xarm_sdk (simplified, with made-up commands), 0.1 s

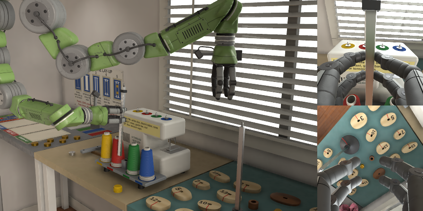R 464 -588 391, 0 0 -100, 66 75 0, 30, tips 19 -23 147, 18 23 146, -18 23 146, -18 -23 146. L 394 -169 261, 99 0 -11, 0 -100 2, 7, tips 18 11 145, 18 -12 146, -18 -12 146, -18 11 145. Base. Camera -457 -1275 606, 67 71 -22, 73 -69 1
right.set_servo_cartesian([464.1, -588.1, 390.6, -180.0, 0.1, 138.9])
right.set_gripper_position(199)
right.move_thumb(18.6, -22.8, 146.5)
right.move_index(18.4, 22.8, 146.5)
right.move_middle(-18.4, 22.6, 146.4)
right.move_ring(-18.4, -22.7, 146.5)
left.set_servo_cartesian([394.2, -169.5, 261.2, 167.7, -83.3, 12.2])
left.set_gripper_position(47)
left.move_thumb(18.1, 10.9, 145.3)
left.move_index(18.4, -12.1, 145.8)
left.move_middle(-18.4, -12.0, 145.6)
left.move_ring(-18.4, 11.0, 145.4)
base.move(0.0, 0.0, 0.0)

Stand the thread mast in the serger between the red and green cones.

right.set_servo_cartesian([464.4, -587.3, 390.8, -179.9, 0.0, 138.9])
right.set_gripper_position(200)
right.move_index(18.4, 23.2, 146.2)
right.move_middle(-18.4, 22.5, 146.4)
right.move_ring(-18.4, -23.0, 146.1)
left.set_servo_cartesian([396.3, -178.8, 253.6, 163.7, -88.8, 15.6])
left.set_gripper_position(0)
left.move_thumb(18.1, -17.7, 127.4)
left.move_index(18.4, 29.3, 115.6)
left.move_middle(-18.4, 29.3, 116.3)
left.move_ring(-18.4, -29.6, 116.4)
base.move(-0.1, -0.1, 0.0)
